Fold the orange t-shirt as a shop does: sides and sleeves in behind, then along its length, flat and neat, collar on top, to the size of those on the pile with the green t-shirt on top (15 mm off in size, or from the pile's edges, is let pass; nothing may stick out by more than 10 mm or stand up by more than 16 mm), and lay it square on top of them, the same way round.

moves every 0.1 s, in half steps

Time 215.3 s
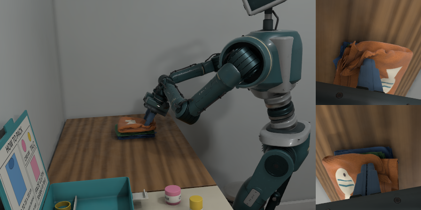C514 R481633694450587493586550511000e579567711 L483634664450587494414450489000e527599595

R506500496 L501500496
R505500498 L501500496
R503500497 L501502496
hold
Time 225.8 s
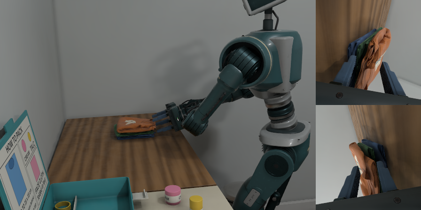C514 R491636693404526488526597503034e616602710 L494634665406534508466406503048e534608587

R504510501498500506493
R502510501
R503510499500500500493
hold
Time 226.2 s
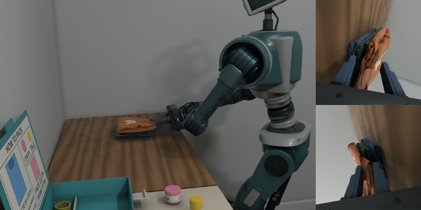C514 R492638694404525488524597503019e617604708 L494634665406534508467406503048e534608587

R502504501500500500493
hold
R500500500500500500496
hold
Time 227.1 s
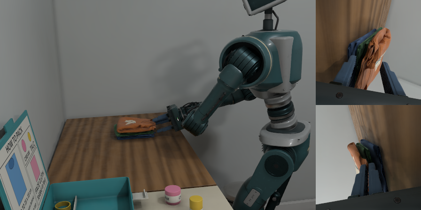C514 R492638694404524487524597503004e617604708 L494634665406534508467406503048e534608587

R500502500500500500504
hold
hold
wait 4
L499502502500500500493
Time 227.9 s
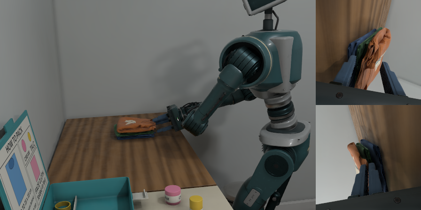C514 R492638694404524487524597503004e617604708 L494634665406534508467406503048e534608587

R504500501
R505500504
R507500505 L499500502
R508500503 L499500502500500500504
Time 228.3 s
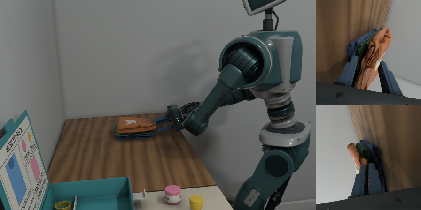C514 R493638694404524487524597503004e618604708 L494635665406534508467406503041e534608587

R511500504 L501500503
R511500504 L500500504501500503506
R511500504
R511500504 L501502503
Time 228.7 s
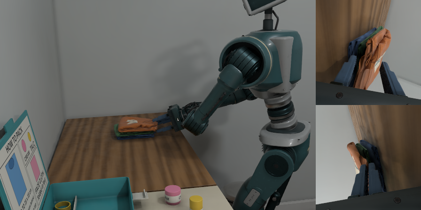C514 R495638695404524487524597503004e620604709 L494635666406533508468405502047e534608588

R511498504 L501502503
R509498503 L500502504500500500503
R509500505
R507500505
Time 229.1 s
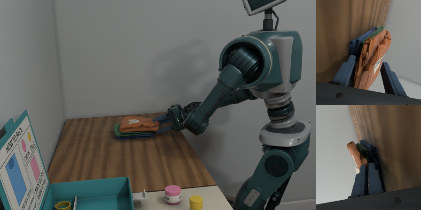C514 R497638696404524487524597503004e622604710 L494635667406532508468405502050e534608589

hold
hold
hold
R504500501 L499500502
R508500503
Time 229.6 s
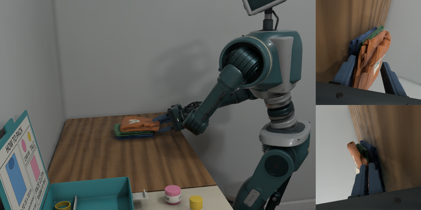C514 R498638696404524487524597503004e623604710 L494635667406532508468405502050e534608589

R509500503 L499502502
R508500503 L499504502500500500493
L503504503499500502500
L505502504500500506500
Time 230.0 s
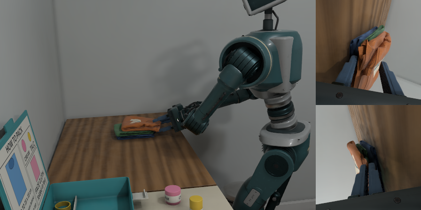C514 R499638697404524487524597503004e624604710 L494635667406532508468405502043e535608589

L506502502502500507493
L504504501502500507500
L504506500500500506493
L504504500500500504500
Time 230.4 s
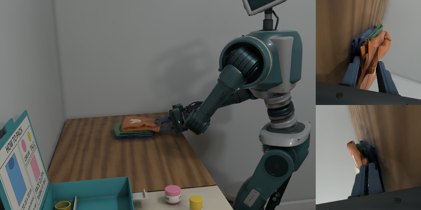C514 R499638697404524487524597503004e624604710 L495636668404527508473404502029e536608590

L502502501499500502493
hold
L500500500500500500495
hold
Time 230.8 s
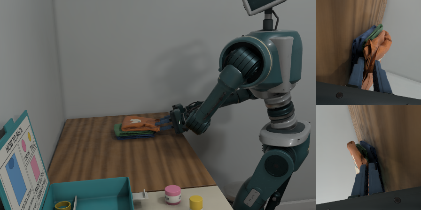C514 R499638697404524487524597503004e624604710 L495636668404526508474403502017e536608590

hold
hold
L501500498
L501500496
L500500494
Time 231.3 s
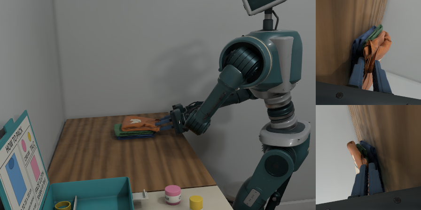C514 R499638697404524487524597503004e624604710 L495636667404526508474403502017e536608590

L500500494
L500500494
L500500494
L500500494
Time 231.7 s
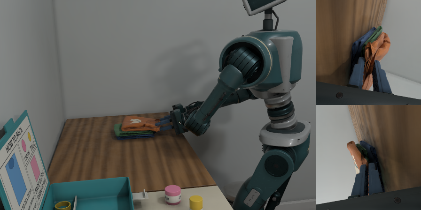C514 R499638697404524487524597503004e624604710 L495636666404526508474403502017e536609589

L502500494
L502500494
L500500494
L500498496
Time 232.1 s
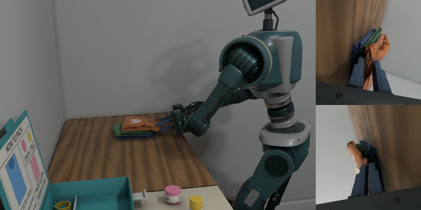C514 R499638697404524487524597503004e624604710 L496636664404526508474403502017e536609587

hold
L501500498
hold
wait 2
L500500500500500500497
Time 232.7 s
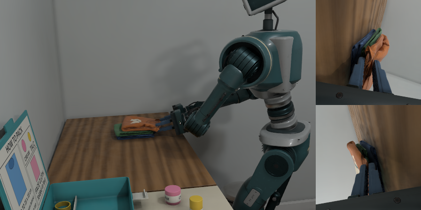C514 R499638697404524487524597503004e624604710 L496636664404526508474403502017e535609587

L500500500500500500509
L500500500500500500497
hold
L500500500500500500497
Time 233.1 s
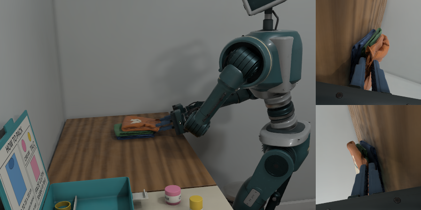C514 R499638697404524487524597503004e624604710 L496636664404526508474403502012e535609587

hold
L500500500500500500497
hold
hold
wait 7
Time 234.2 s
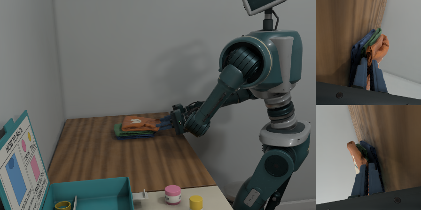C514 R499638697404524487524597503004e624604710 L496636664404526508474403502007e535609587

L500500500500500500503
hold
hold
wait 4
R500500504
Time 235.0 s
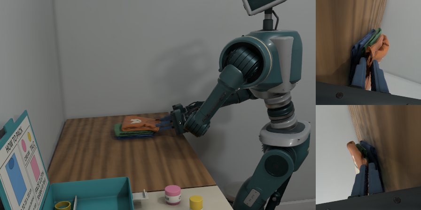C514 R499638697404524487524597503004e624604710 L496636664404526508474403502010e535609587

R500500506
R500500506
R500500506
R501500509
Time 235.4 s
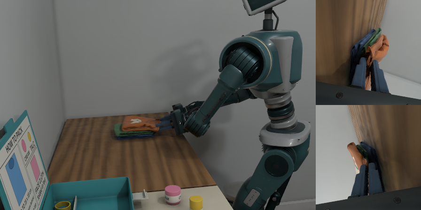C514 R499638698404524487524597503004e624603711 L496636664404526508474403502010e535609587

R501500509
R500500506
R500500506
hold
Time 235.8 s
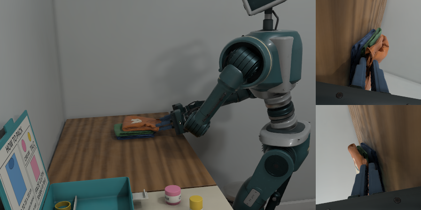C514 R499638700404524487524597503004e624602711 L496636664404526508474403502010e535609587

hold
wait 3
R499502497 L500500500500500500496
R496500494
R492500493
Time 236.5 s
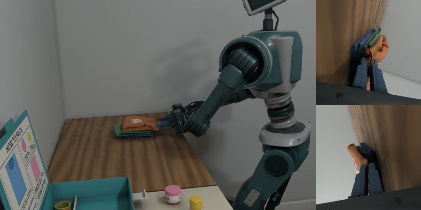C514 R499638699404524487524597503004e624603711 L496636664404526508474403502007e535609587

R492500493 L500502500500500500497
R495500492500500500536
R496496494
R498494495
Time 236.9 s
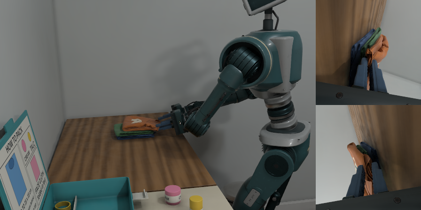C514 R498638698404524488524597503019e623603710 L496636664404525508475403502006e535609587

R497494497
R497492497
R497490497
R497492497
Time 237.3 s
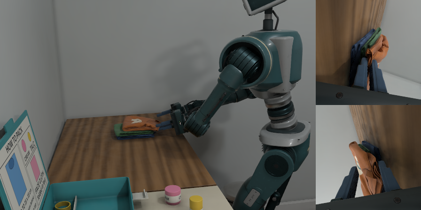C514 R497636697404524488524597503040e622602711 L496636664404525508475403502006e535609587

R497496497
R494498498
R492500497
R491500497
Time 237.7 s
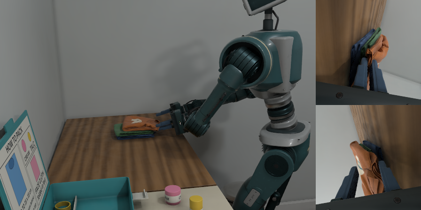C514 R496636697404524488524597503040e621602711 L496636664404525508475403502006e535609587

R489500496
R488500498
R487500500
R489498500
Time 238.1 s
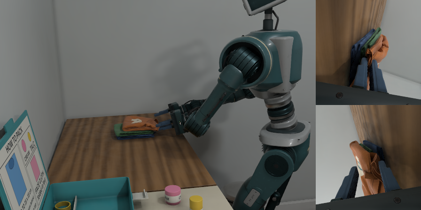C514 R493636696404524488524597503040e619602710 L496636664404525508475403502006e535609587

R490498498
R492498499
R494498500
hold
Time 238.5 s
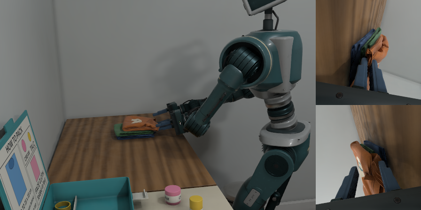C514 R492635696404524487524597503040e617602710 L496636664404525508475403502006e535609587

R498500499
hold
hold
R498500499500500500493
R498502499
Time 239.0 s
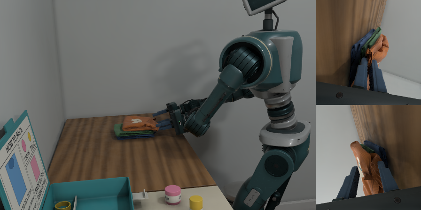C514 R492635696404524487524597503033e617602710 L496636664404525508475403502006e535609587

R499506497500502500493
R501508498500502500493
R501506498500500500493
R499504497500500500493
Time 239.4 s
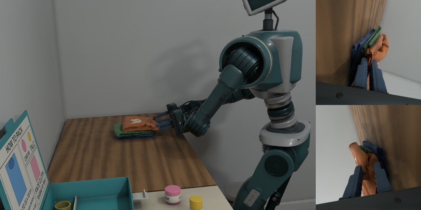C514 R492636695404525488524597502019e617603709 L496636664404525508475403502006e535609587

R500504496500500500493
R501506498500500500493
R501506498500500500494
R501506498500500500495
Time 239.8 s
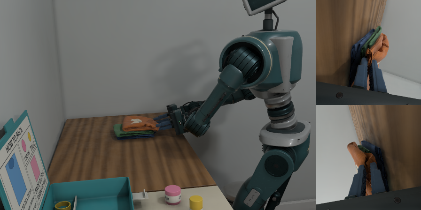C514 R492637695404525488524597502007e617604708 L496636664404525508475403502006e535609587

hold
R502502501500500500497
hold
R499502502
hold
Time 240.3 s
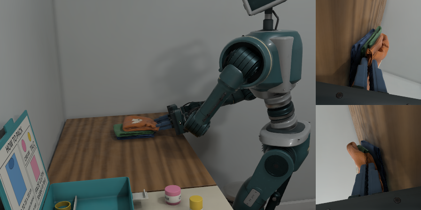C514 R492638695404524488524597502003e617604708 L496636664404525508475403502006e535609587

hold
R498500499500500500504
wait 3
R500500500
R504498501 L500500500
R506496502 L500498500
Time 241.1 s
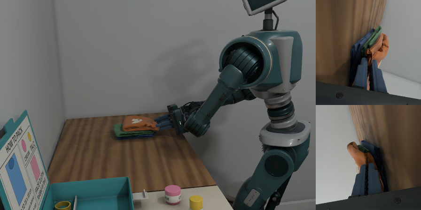C514 R493637695404524488524597503003e618604708 L496636664404525508475403502006e535609587

R506494502 L500496500
R506492502 L498496499
R505490504 L498494499
R503488503 L500492500
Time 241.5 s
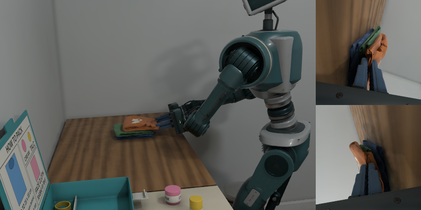C514 R494635695404524488524597502003e619603710 L496635664404526508474403502006e535609587

R502488501 L500492500
R500490500 L498492499
R500490500 L498494499
R500492500 L498496499
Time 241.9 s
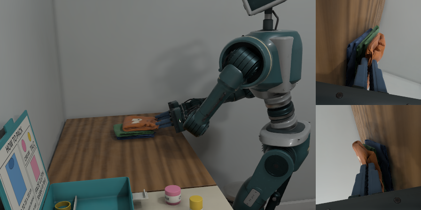C514 R494633695404524488524597502003e619602711 L496634664404526508474403502006e535609587

L500496500
L500498500
hold
hold
R498486499502498494500 L500488500500498494500
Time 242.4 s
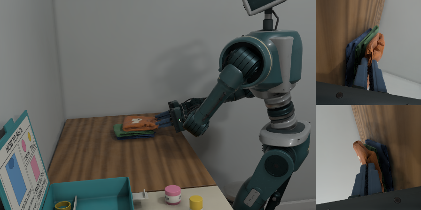C514 R494633695404524488524597502003e619602711 L495633664404526508474403502006e534609587

R496472499502498488500 L498474499502498488500
R494466500501498485500 L496466500503500486500
R494468500502498484500 L494468500501500485500
R492468499502498484500 L492466499501498485500
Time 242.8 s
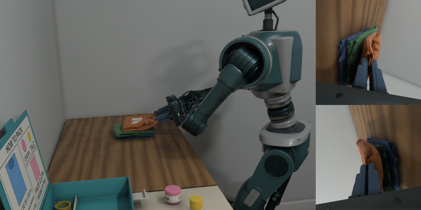C514 R492626695407534487533594504003e615590720 L495627664407535508465406501006e532608586

R490466498502498484500 L490464498502498484500
R487464500501498481500 L488464498503498482500
R484462498501498479500 L486462497503498482500
R480462497502498477500 L484460498503498480500e478482507
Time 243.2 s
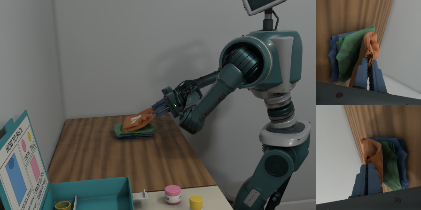C514 R490618695412546487545589505003e606573726 L492619664412547507453412499006e530605586

R476460495504498478500 L479458499501498479500
R473460498503498480500 L475458497501498479500
R471458498503498482500 L472458496503498482500
R465458498502500484500 L466458494502498484500
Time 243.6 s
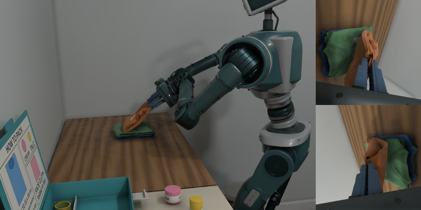C514 R484609694420558486558581508002e595553726 L487610663420559507440420497006e525601588

R462460494501500485500e453446476 L462460494500498487500
R458462493500498489500e457464471 L455460494502500490500e488484504
R455464494501498492500 L454464492501500492500e478476501
R452466493500500496500 L453466493
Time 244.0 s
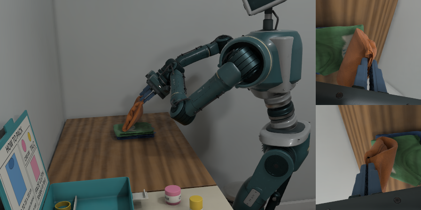C514 R475601693425565486564576509002e585544720 L478602661425566507434425496006e521596589

R452468493 L452466493
R453474495 L453472493
R452474497 L453474493
R453476495 L455476494
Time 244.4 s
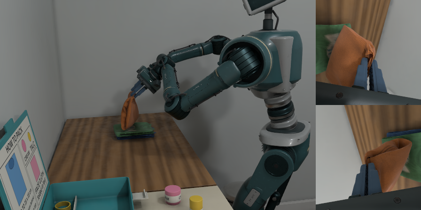C514 R464595692426566486565575509002e578545713 L467595660425566506433425496006e516591589

R455478494 L457478495502500501500
R457480495501500503500 L459480495
R459482495 L459482495499500502500
R461486496500502504500 L462486494499500504500
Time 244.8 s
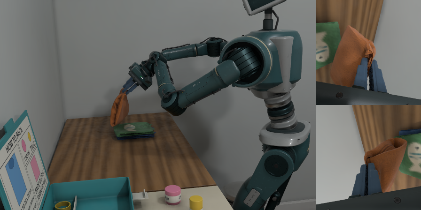C514 R455590690425565486564576509002e571547705 L458591659425566506434425496006e513587589

R461492496 L463492495500500504500
R461494496500500506500 L463496495500500504500
R465496496500500506500 L465496496500500506500
R479500499 L478496496
